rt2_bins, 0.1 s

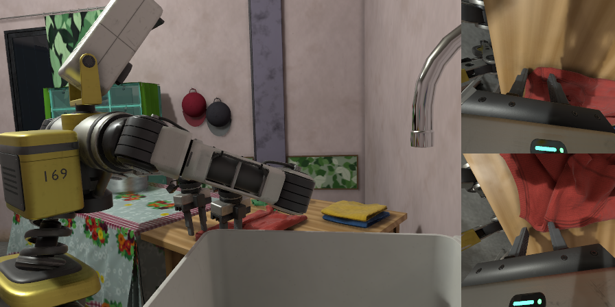R 384 -93 28, 5 11 -99, 100 -3 5, 40. L 388 61 26, 5 -10 -99, 100 -3 5, 40. Base. Camera -324 -832 400, 69 71 -12, 71 -70 -5

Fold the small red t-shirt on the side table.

0 128 128 127 128 128 128 162 128 128 127 128 128 128 162 128 128 128
